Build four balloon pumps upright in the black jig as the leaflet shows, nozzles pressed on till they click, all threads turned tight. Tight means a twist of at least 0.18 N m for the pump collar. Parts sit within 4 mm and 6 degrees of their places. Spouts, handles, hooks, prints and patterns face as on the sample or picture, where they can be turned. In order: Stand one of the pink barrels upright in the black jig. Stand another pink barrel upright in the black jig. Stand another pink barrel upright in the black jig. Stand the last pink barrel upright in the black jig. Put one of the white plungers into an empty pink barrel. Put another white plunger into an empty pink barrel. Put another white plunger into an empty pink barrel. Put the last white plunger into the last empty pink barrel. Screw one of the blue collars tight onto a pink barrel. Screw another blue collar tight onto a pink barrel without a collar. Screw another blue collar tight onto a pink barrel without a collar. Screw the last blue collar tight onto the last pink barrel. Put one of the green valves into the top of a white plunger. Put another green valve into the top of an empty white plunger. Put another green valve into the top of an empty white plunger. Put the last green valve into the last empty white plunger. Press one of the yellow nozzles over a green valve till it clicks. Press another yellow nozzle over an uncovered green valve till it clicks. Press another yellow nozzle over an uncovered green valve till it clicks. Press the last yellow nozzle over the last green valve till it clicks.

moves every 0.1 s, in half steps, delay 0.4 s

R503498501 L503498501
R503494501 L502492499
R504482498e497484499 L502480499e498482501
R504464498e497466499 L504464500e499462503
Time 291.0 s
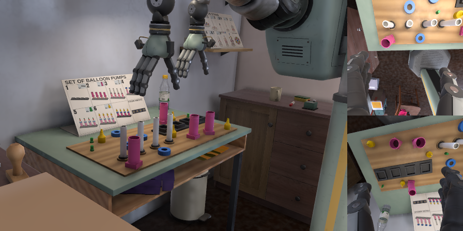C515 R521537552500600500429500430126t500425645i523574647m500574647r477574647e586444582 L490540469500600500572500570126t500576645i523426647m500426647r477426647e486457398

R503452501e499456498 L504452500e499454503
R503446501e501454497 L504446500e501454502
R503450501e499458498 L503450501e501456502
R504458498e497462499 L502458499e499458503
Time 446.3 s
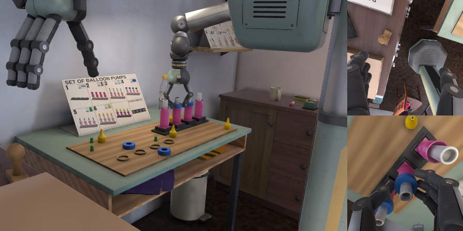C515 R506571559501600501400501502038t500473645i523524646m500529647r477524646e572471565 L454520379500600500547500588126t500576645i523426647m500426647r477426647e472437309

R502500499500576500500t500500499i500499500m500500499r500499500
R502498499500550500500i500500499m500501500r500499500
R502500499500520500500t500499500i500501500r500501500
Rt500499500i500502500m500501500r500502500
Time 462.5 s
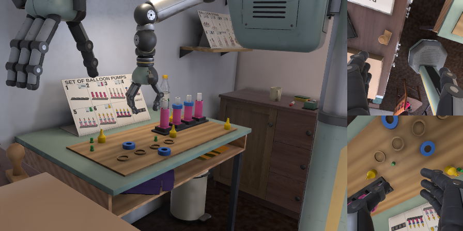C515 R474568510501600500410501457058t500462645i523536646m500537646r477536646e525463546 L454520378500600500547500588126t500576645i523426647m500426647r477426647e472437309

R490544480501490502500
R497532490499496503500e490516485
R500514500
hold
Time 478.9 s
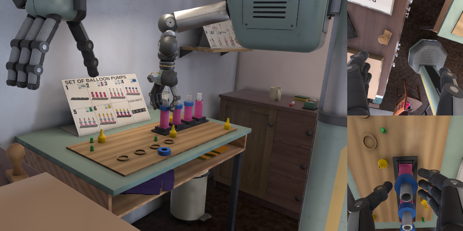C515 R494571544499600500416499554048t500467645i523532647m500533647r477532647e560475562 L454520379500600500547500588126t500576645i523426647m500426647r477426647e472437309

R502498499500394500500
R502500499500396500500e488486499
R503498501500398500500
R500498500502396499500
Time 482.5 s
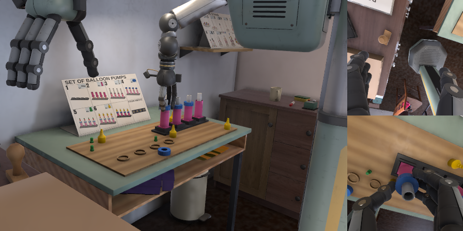C515 R494571543499600501533500594037t500475645i523522646m500530647r477522646e554458562 L454520379500600500547500588126t500576645i523426647m500426647r477426647e472437309

R502500499501604502500
R502500499500604500500e497512499
R502500499498604501500t500501499
R502498499499604503500
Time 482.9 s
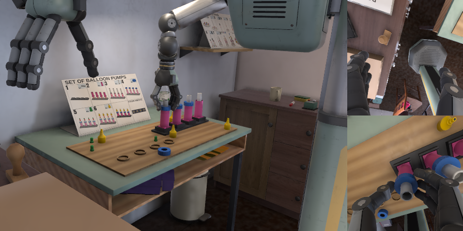C515 R493571543499600501590501544038t500473645i523525646m500529647r477524646e555462562 L454520379500600500547500588126t500576645i523426647m500426647r477426647e472437309

R502500499501604502500t500502499
R503500501500604500500t500505499i500499500m500495499r500499500e499512498
R502498499498606501500t500508499i500498500m500494499r500498500
R502500499499606503500t500509498i500497499
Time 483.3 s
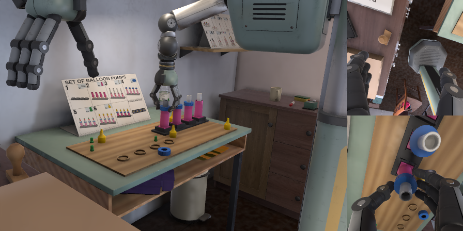C515 R493571543499600501594501467038t500472645i523525646m500528647r477525646e556465562 L454520379500600500547500588126t500576645i523426647m500426647r477426647e472438309

R502500499500602500500t500507499e502510499
R502500499500604500500t500504499i500499500m500494499
R500500500500606500500t500502499i500501500m500494499r500501500
R502500499501604502500m500495499
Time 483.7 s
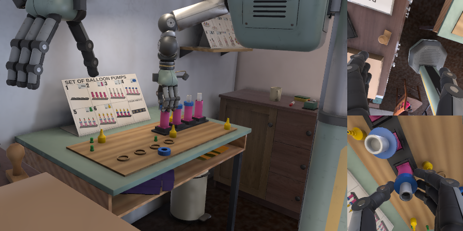C515 R494571543499600501542501409037t500473645i523524646m500528647r477524646e558468562 L454520379500600500547500588126t500576645i523426647m500426647r477426647e472437310

R502500499501604502500t500501499i500502500e502512499
R502500499498604501500r500501500
R502498499498604501500t500503499m500495499
R502498499501606502500t500506499i500499500m500494499r500499500e499510498
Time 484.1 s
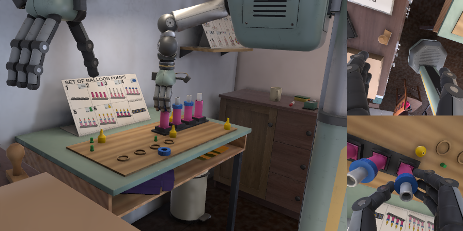C515 R493571543500600501456501410038t500473645i523524646m500528647r477524646e559472562 L454520379500600500547500588126t500576645i523426647m500426647r477426647e472437309

R502500499501604502500t500509499i500497500m500492499r500497500
R502500499500604500500t500509498m500492498e497500499
R503500501498604501500t500506499i500499500m500493499r500499500e496492500
R502498499498604501500t500504499m500493499
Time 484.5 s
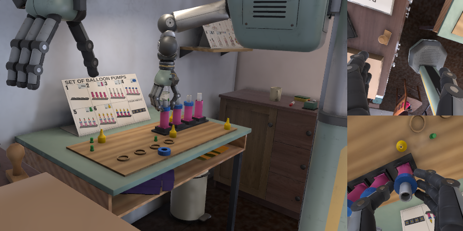C515 R494571543500600500409500459038t500472645i523525646m500528647r477525646e559474562 L454520379500600500547500588126t500576645i523426647m500426647r477426647e472437309

R502498499500598500500t500502499m500496499
R503500501500582500500t500501500m500499500
R502500499501558502500t500499500m500501500
R502498499501528502500i500501500r500501500
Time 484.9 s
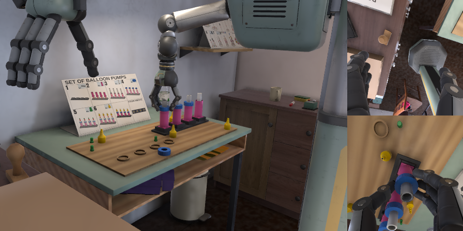C515 R494571543499600500407499536037t500474645i523522646m500529647r477522646e559474562 L454520379500600500547500588126t500576645i523426647m500426647r477426647e472437309

Rt500499500i500502500m500501500r500502500
Rt500499500m500501500
Rt500496500i500505500m500504500r500505500
Rt500494499i500507500m500505499r500507500
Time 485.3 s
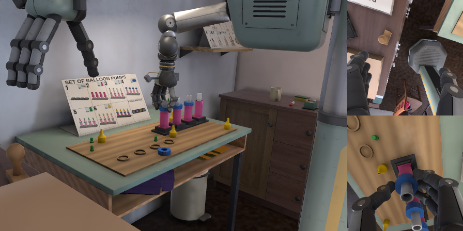C515 R494571543499600501439499579040t500473645i523523646m500530647r477523646e560476562 L454520379500600500547500588126t500576645i523426647m500426647r477426647e472437309

R502498499500492500500t500495500m500503500e494492501
R503498501500470500500m500500499r500504500
R501498502500442500500i500502500m500498499r500502500
R503498501502418499500t500499500m500498499
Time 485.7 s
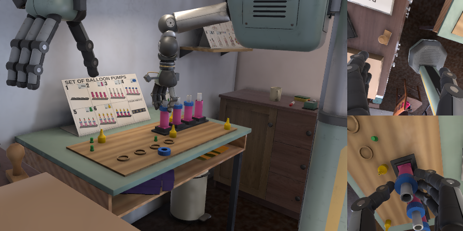C515 R494571543499600501439499579044t500471645i523526646m500532647r477526646e561476562 L454520379500600500547500588126t500576645i523426647m500426647r477426647e472437309

R503498501502404499500m500499500
R502498499501396497500e491486500
R502498499499396498500
R502498499500398500500
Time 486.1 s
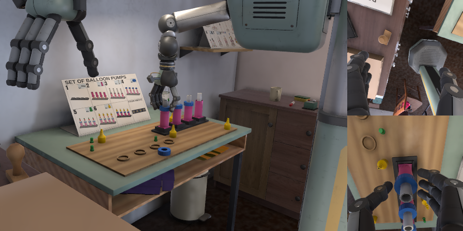C515 R494571544499600501413499549048t500467645i523531646m500533646r477531646e560474562 L454520379500600500547500588126t500576645i523426647m500426647r477426647e472437309

R503500501502396499500
R502500499502396499500e491482500
R502498499500396500500
R502498499500394500500
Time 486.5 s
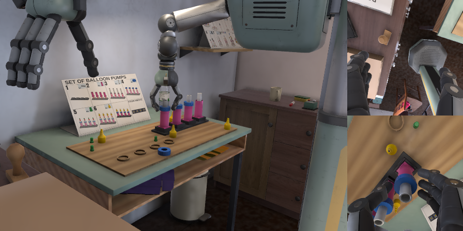C515 R494571544499600501402499482048t500467645i523531646m500533646r477531646e559472562 L454520379500600500547500588126t500576645i523426647m500426647r477426647e472437309

R502500499502396499500
R500498500502394499500
R501498502502398499500e493486499
R503498501500398500500
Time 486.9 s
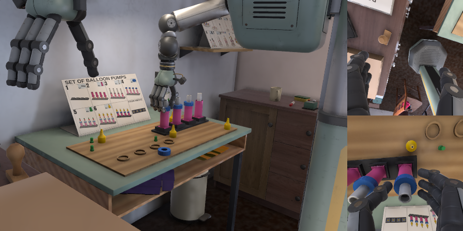C515 R494571543499600501443500418048t500467645i523531646m500533646r477531646e558469563 L454520379500600500547500588126t500576645i523426647m500426647r477426647e472437309

R502498499500396500500
R502498499502396499500e490486498
R502498499502398499500
R503498501502396499500
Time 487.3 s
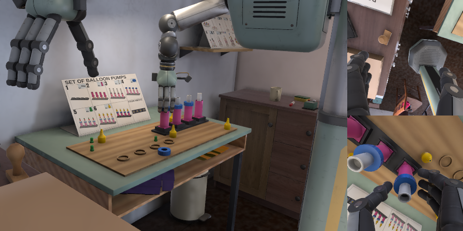C515 R494571544498600501519502402048t500467645i523531646m500533646r477531646e558467563 L454520379500600500547500588126t500576645i523426647m500426647r477426647e472437309

R503500501502394499500e490486498
R502498499500396500500
R502498499500394500500
R502498499502398499500e487482497
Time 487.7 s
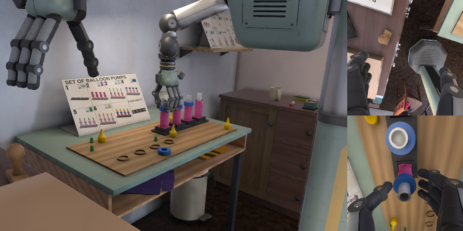C515 R494571544498600501583502445048t500467645i523531646m500533646r477531646e557464562 L454520379500600500547500588126t500576645i523426647m500426647r477426647e472437309

R502498499502396499500
R502498499502396499500e492496497
R503500501502398499500
R503500501500398500500
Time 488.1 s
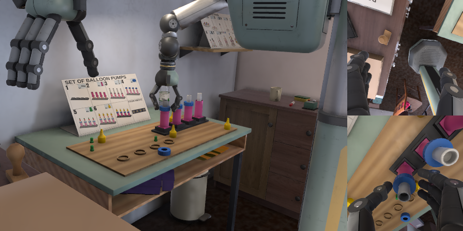C515 R494571544498600501595501531048t500467645i523531646m500533646r477531646e555460562 L454520379500600500547500588126t500576645i523426647m500426647r477426647e472437309

R500498500500402500500t500502500i500498500m500498500r500498500
R502498499502418499500t500505500i500496500m500495500r500496500
R502498499502440499500
R502498499500468500500t500505500i500496500m500496500r500496500
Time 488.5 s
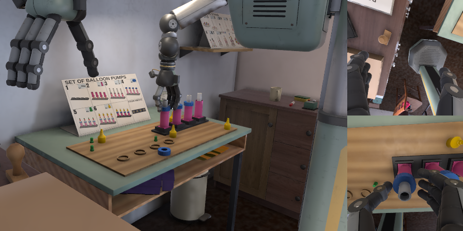C515 R494571544498600500545500589048t500467645i523531646m500533646r477531646e554458562 L454520379500600500547500588126t500576645i523426647m500426647r477426647e472437309

Rt500502499i500500501m500499500r500500501
Rt500507499i500498500m500497500r500498500
Rt500513497i500495499m500493499r500495499
R502498499500508500500t500516495i500492498m500491498r500492498
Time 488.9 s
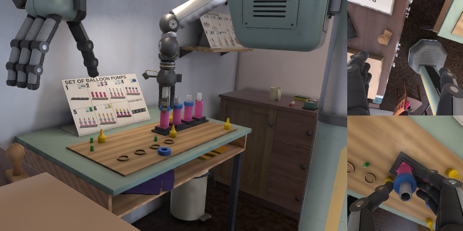C515 R494571543499600501502499600041t500470645i523528646m500529646r477528646e553456561 L454520379500600500547500588126t500576645i523426647m500426647r477426647e472437309

R502498499500532500500t500513496i500494499
R502500499500558500500t500510497i500495499m500489498r500495499
R502500499498582501500t500505499i500499500m500490498r500499500
R504498498498598501500t500503500i500500501m500491499r500502501
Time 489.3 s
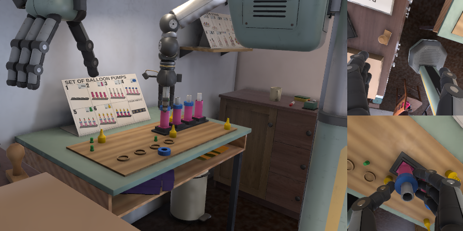C515 R494571543499600500501500600037t500474644i523525646m500529647r477525646e553456561 L454520379500600500547500588126t500576645i523426647m500426647r477426647e472437309

R504500498498604501500t500501500i500502501m500492499r500503501
R502500499500604500500t500501500i500503501m500493499r500503501e500512500
R502500499500604500500t500501500m500494499
R502500499498604501500t500501500r500502500
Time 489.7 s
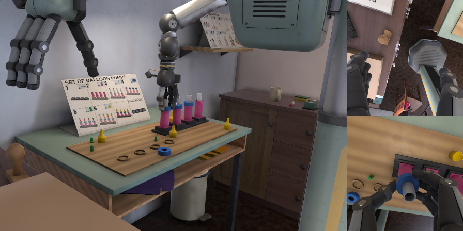C515 R494571543499600500549500587037t500476644i523521645m500531647r477520645e554458562 L454520379500600500547500588126t500576645i523426647m500426647r477426647e472437309

R502500499498602501500t500501500m500495499
R502500499498604501500t500501500i500501500
R503500501498604501500e500512500
R503500501500604500500m500496500
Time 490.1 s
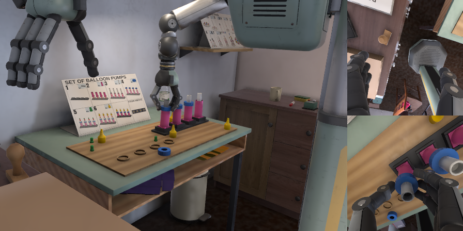C515 R494571543499600500596501527038t500474645i523524646m500529647r477523646e555462562 L454520379500600500547500588126t500576645i523426647m500426647r477426647e472437309

R502500499500606500500
R502500499498606501500m500496499
R502500499498604501500m500496499
R504500498498604501500e502510499
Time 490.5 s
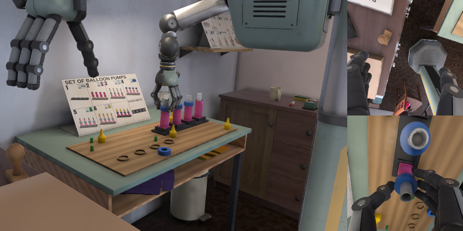C515 R494571543498600500587501451038t500472645i523525646m500528647r477524646e557465563 L454520379500600500547500588126t500576645i523426647m500426647r477426647e472437309

R502500499498604501500
R502500499500606500500
R502500499500606500500
R501500497498604501500e499512498
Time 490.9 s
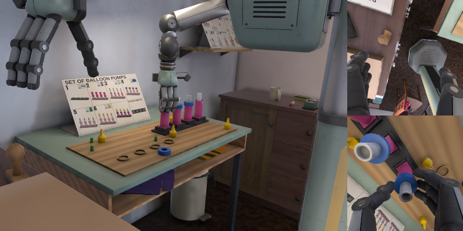C515 R494571543498600500526501403038t500472645i523525646m500528647r477524646e559469563 L454520379500600500547500588126t500576645i523426647m500426647r477426647e472437309

R502500499498604501500t500503499
R502500499498606501500
R502500499498604501500e499512498
R502500499498604501500t500504499i500499500m500496499
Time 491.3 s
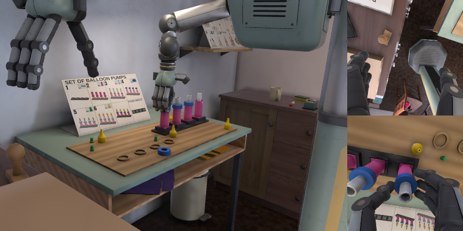C515 R494571543498600501450500414038t500472645i523525646m500528647r477524646e559471562 L454520379500600500547500588126t500576645i523426647m500426647r477426647e472437310

R502500499500602500500m500495499r500499500
R502500499500602500500t500505499e499510498
R502498499498602501500e496494500
R502498499498598501500t500503499m500496499
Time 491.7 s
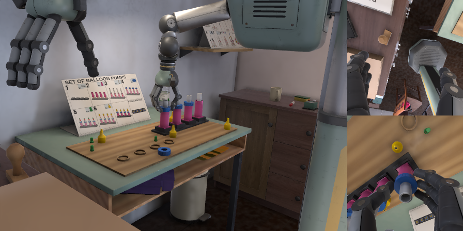C515 R494571543499600500403499476038t500472645i523525646m500528647r477524646e560474562 L454520379500600500547500588126t500576645i523426647m500426647r477426647e472437309

R502500499500582500500t500501500m500499500e497502499
R502500499500562500500t500499500i500501500m500501500r500501500
R502498499500532500500t500498500r500502500
Rt500498500i500502500
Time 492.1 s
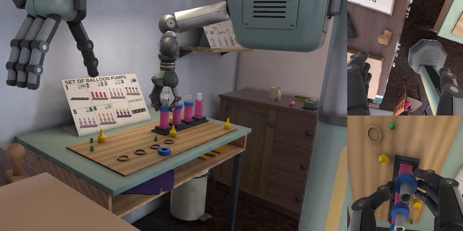C515 R494571543499600500419499559038t500473645i523524646m500529647r477523646e560475562 L454520379500600500547500588126t500576645i523426647m500426647r477426647e472437309

Rt500498500i500502500m500501500r500503500
R502498499500500500500t500496500i500505500m500504500r500504500
Rt500495500i500506500m500505500r500506500
Rt500496500m500503500
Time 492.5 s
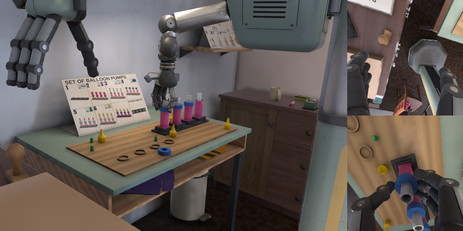C515 R494572543499600501439499579041t500472645i523525646m500530647r477524646e560475562 L454520379500600500547500588126t500576645i523426647m500426647r477426647e472437309

Rm500501500
R500500500500492500500m500499500
R501500502500468500500m500498500r500501501
R501498502500440500500
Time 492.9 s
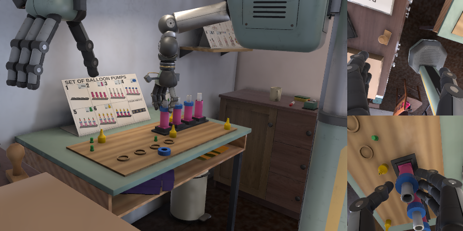C515 R494572543499600501439499579048t500468645i523530646m500534647r477529646e560475562 L454520379500600500547500588126t500576645i523426647m500426647r477426647e472437309

R501498502500416500500e494486501
R500498500500398500500
R500498500500392500500
R503498501500392500500
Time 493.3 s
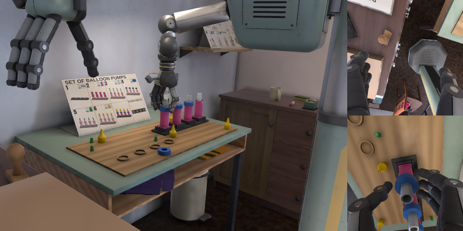C515 R494572543499600501426499568049t500467645i523531646m500533647r477532646e560475562 L454520379500600500547500588126t500576645i523426647m500426647r477426647e472437309

R503498501500392500500e491484500
R502498499500392500500
R500498500502392499500
R502500499502392499500
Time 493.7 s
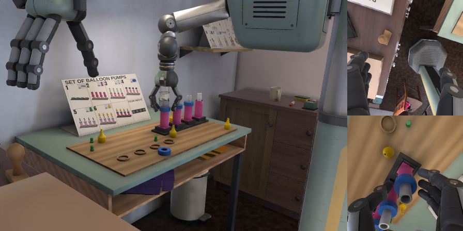C515 R493572544499600500400499498048t500467645i523531646m500532647r477532647e559473562 L454520379500600500547500588126t500576645i523426647m500426647r477426647e472437309

R500498500500392500500e488484499
R502498499500392500500
R502498499500392500500
R502498499500394500500
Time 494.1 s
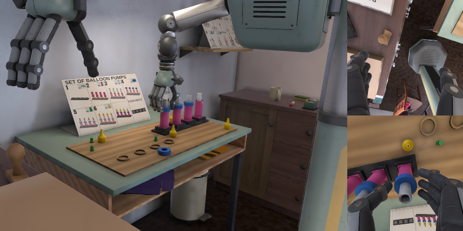C515 R493572544500600501433500426048t500467645i523531646m500532647r477532647e558470562 L454520379500600500547500588126t500576645i523426647m500426647r477426647e472437309

R503498501502392499500e487486497
R503498501502392499500
R502500499500394500500
R504500498500400500500t500503500i500498500m500497500r500497500e490484498
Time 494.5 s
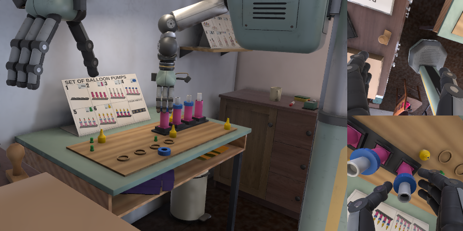C515 R493572544499600500519500402048t500467645i523531646m500532647r477532647e557466562 L454520379500600500547500588126t500576645i523426647m500426647r477426647e472437309

R500498500500414500500t500506500i500494500m500494500r500493500
R501498502502436499500t500509500i500491500m500491500r500490500
R502498499500468500500t500511500i500489500m500489500r500489500
Rt500499500i500490500m500499500r500494500
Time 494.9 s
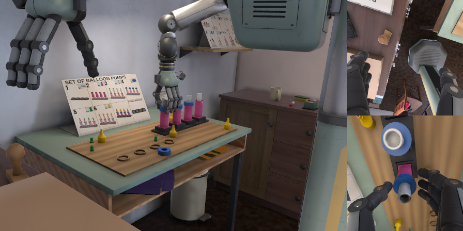C515 R494572544500600500578501437048t500467645i523531646m500532647r477532647e556464562 L454520379500600500547500588126t500576645i523426647m500426647r477426647e472437309

Rt500499499i500495500r500494499
Rt500504499i500501500m500496499r500499500
Rt500512497i500499499m500492498r500496499
Rt500519495i500495498m500489498r500494498
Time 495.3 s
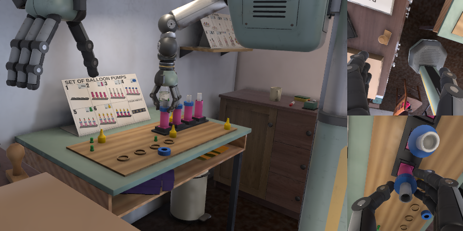C515 R493571544499600501596501472038t500472646i523522647m500528648r477522647e554461562 L454520379500600500547500588126t500576645i523426647m500426647r477426647e472437309

R502498499500516500500t500520494i500493498m500487497r500492497
R502500499500542500500t500518494m500485496
R502500499501566502500m500484495r500492497
R502498499501584502500
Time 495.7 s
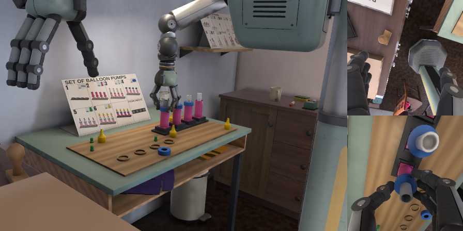C515 R493572544499600501596501472037t500473645i523519646m500528647r477519647e554461562 L454520379500600500547500588126t500576645i523426647m500426647r477426647e472437309

R502500499500594500500m500484496e497510499
R502500499500596500500
R501498497500594500500
R502500499498594501500
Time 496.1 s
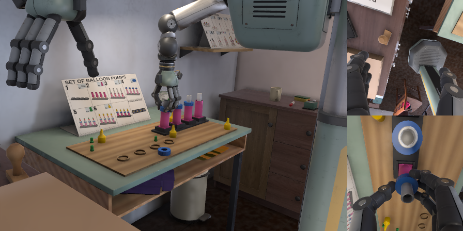C515 R494572543499600501573501432036t500475645i523516645m500529647r477518646e556464562 L454520379500600500547500588126t500576645i523426647m500426647r477426647e472437309

R502500499498594501500
R502500499500594500500e502510499
R500500500501596502500
R502500499501596502500
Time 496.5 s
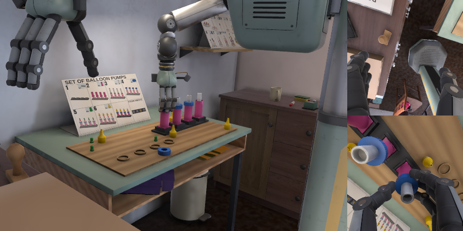C515 R493572543500600501509501400036t500475645i523516645m500529647r477518646e556467562 L454520379500600500547500588126t500576645i523426647m500426647r477426647e472437309

R502498499500588500500
R502498499500578500500e497506499
R500500500500562500500
R502498499500550500500t500514496i500497499m500486497r500495499
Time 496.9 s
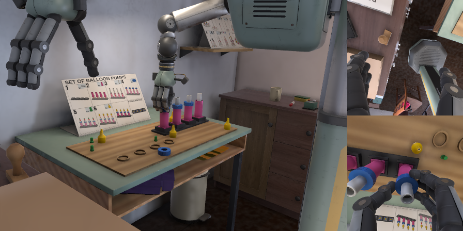C515 R493572544500600501441500419036t500475645i523516645m500529647r477518646e558470562 L454520379500600500547500588126t500576645i523426647m500426647r477426647e472437309

R502498499501540502500t500512497i500498499m500487497r500496499
R502500499501538502500
R502500499498538501500r500495498
R502500499498538501500
